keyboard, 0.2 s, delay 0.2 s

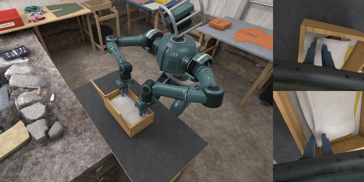R -86 762 731, -11 99 -8, -79 -14 -60, 17. L 36 762 569, -13 99 -9, -79 -16 -59, 17. Base. Camera 837, 0 71 71, 100 0 0

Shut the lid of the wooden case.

R> a9 r26 w25 l1 z42 L> a12 r30 s2 k1 e4 l2 z40
